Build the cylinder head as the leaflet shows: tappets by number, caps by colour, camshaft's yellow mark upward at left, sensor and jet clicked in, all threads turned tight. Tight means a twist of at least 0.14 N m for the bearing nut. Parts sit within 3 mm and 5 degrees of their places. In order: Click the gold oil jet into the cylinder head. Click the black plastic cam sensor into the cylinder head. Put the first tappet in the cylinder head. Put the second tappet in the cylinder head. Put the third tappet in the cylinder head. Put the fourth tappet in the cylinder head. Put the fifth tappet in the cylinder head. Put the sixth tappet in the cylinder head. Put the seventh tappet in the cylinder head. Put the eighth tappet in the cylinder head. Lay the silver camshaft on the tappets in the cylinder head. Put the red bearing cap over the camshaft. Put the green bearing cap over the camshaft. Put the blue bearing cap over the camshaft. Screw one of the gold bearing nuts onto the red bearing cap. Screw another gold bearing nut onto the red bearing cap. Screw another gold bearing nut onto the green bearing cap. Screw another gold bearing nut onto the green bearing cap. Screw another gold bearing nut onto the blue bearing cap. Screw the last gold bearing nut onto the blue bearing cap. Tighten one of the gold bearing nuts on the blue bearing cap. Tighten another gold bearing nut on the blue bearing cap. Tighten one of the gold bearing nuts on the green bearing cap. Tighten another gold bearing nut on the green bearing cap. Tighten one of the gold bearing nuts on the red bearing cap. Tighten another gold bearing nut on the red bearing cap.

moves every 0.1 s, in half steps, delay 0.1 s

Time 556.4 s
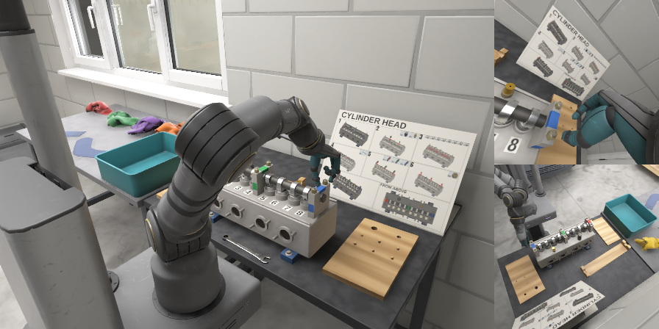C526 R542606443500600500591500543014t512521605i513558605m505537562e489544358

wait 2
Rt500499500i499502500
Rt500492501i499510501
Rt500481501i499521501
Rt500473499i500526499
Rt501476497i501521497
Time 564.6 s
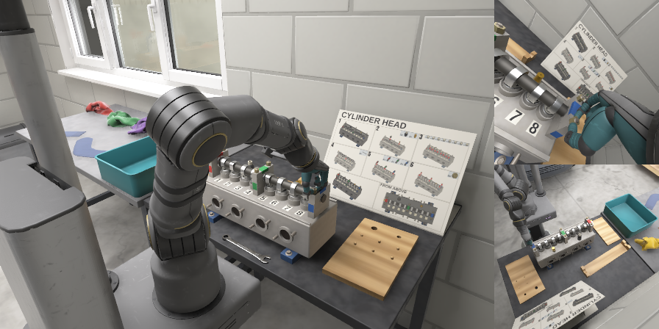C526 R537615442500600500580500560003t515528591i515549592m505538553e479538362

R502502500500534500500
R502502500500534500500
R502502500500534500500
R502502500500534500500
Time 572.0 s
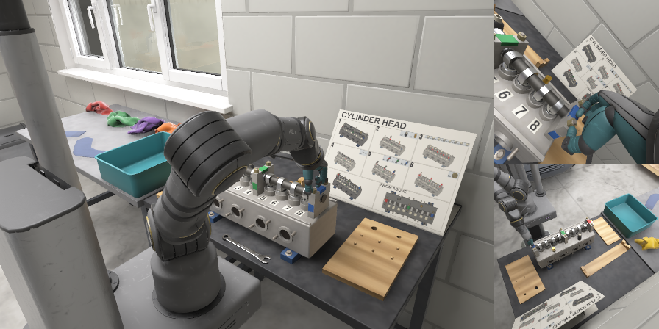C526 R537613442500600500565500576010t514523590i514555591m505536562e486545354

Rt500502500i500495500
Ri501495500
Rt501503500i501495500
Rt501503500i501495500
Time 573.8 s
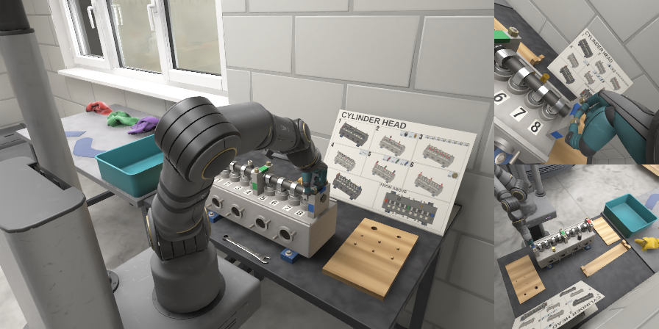C526 R536615443500600500575500567002t513529591i515550592m505537554e481539361

R502502498498534500500
R502502498500526502500
R502502498500518502500
R502500500500496500500
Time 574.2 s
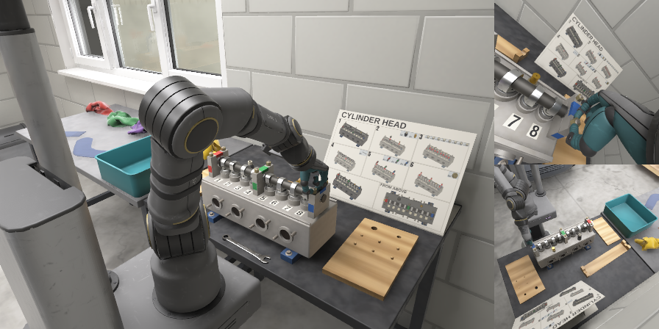C526 R536615443500600500585500552002t512529591i516550592m505537553e476536366

hold
hold
hold
hold
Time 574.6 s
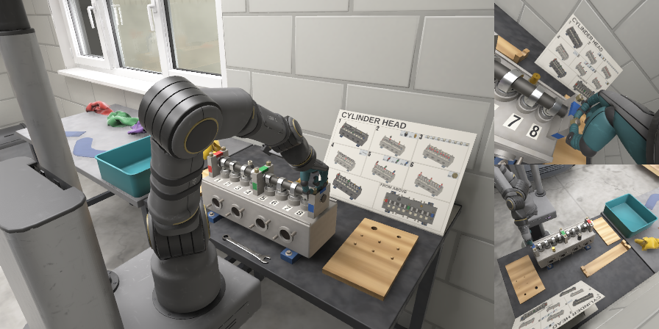C526 R536615443500600500584500555002t513529591i515550592m505537553e477536365

R502500500500510500500
R502500500500520500500
R502500500498528500500
R502500500498528502500
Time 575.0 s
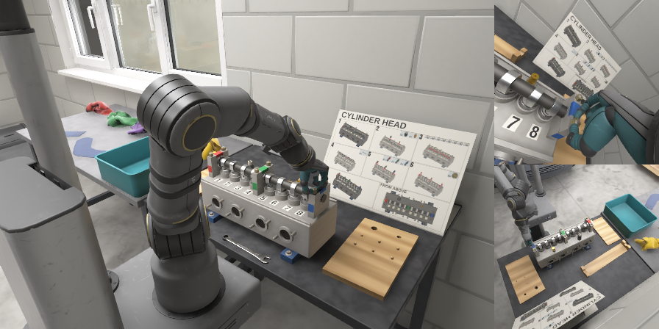C526 R536615443501600500587499549002t512529591i516550592m505537553e475535369

hold
R502500498500510500500
hold
Rt509527477
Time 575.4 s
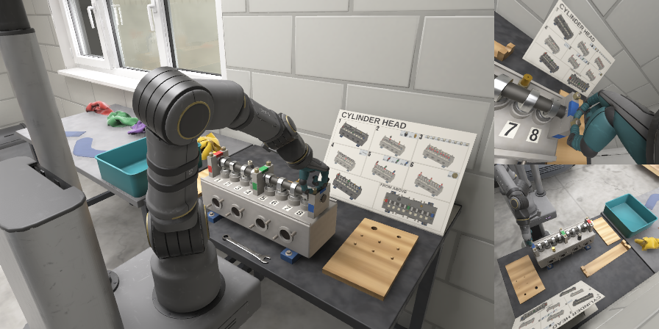C526 R536615443500600500592500540002t511529591i516550592m505537553e474534371

hold
hold
R502500498500508502500
R502500498500514500500
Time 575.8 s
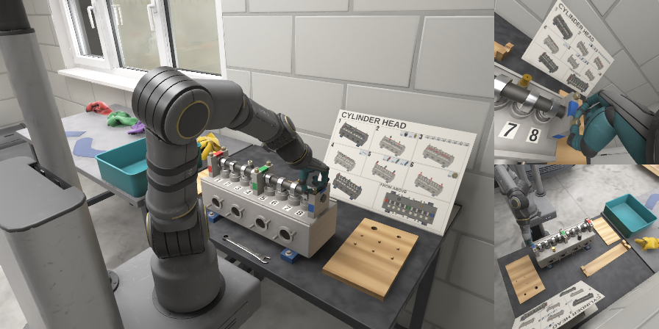C526 R536615443500600500592500540002t511529591i516550592m505537553e474534371

R502500498500520500500
R502500498500520500500
hold
hold
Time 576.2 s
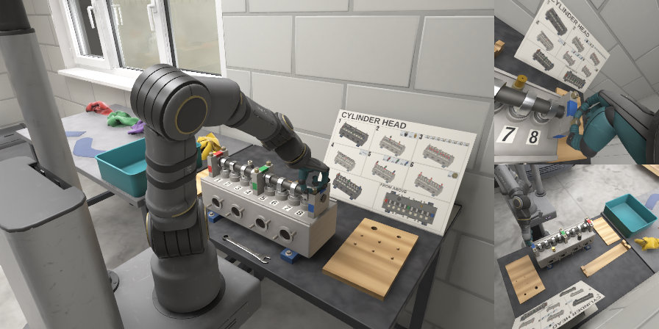C526 R536615443501600500595499531002t511529591i516550592m505537553e472533373

hold
Rt507522484i505477482
Rt502509496i501491496
Rt500499500i500501500
Rt500499500
Rt500498500i500503500
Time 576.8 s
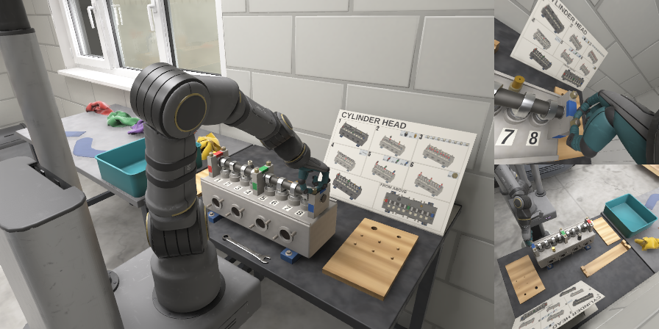C526 R536615442500600500596500528004t511527591i516550592m505537553e472533374

R500496500t501498500i500503500
R500484502t500494500i499506500m500500501
R502472502500498500500t501491500i498509499m500499505
R507464508500486500500t502494500i499506499m500500505e514510471
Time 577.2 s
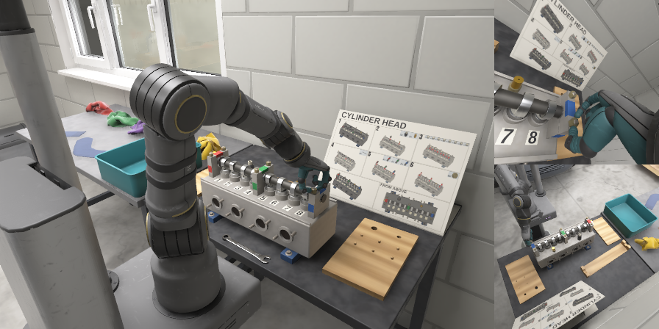C526 R536613442500600500596500528010t512523591i515555592m505537554e472533373

R513464513500472500500t502497499m500500505
R520474521500460500500m500500505
R526486526500456500500
R528496530500456500500
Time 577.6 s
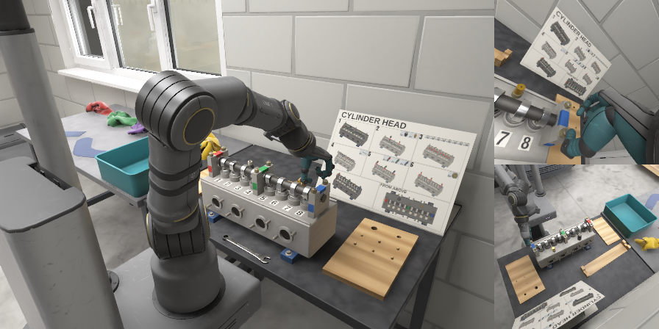C526 R538607445500600500590500545017t514519590i514559591m505537561e475535368

R528500530500456500500e554516494
R528502530500456500500e563526485
R526504528500456500500e571532481
R520512521500464500500e559530486
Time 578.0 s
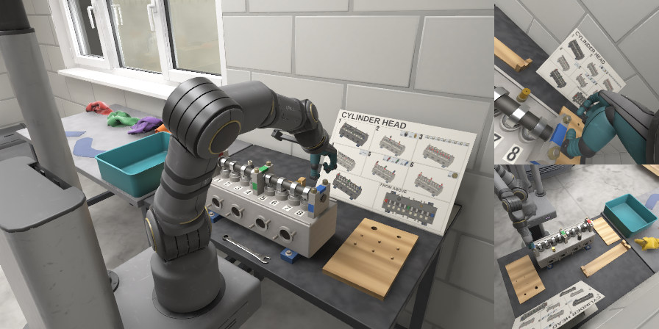C526 R544607451500600500571500570017t514519590i514559591m505537562e487539367

R513518513500474500500e543524491
R506518506500486500500
R502512504
hold
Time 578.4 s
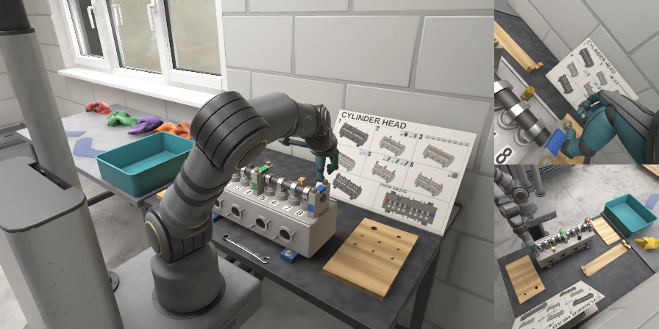C526 R545610453500600500562500578017t514519590i514559591m505537562e493543365

R500504500
hold
hold
hold
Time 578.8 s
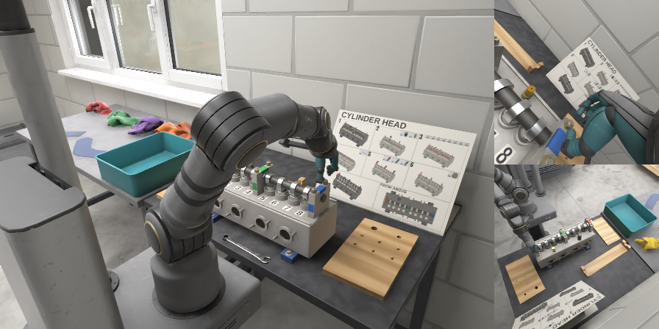C526 R545611453500600500562500578017t514519590i514559591m505537562e493542365

R500506500500492500500t501502500i500497500
R500514500500484500500t501504500i500495500
R500520500500478500500i500495500
R502518500500480500500t500504500i500495500
R502514502500486500500i501495500
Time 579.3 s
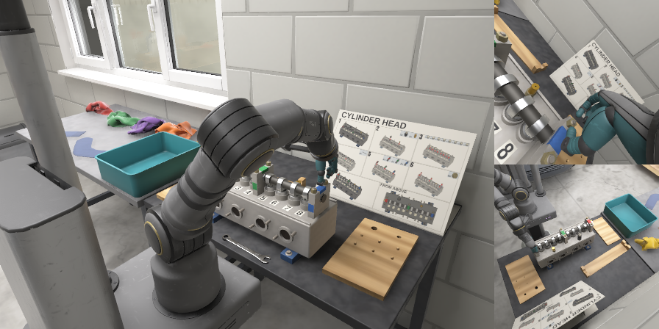C526 R545613452500600500556500583012t515522590i514555592m505537562e496545364

Rt500502500i501495500
R500504502t500502500i500495500
R500500500t500503500i500495500
Rt500503500i500501500
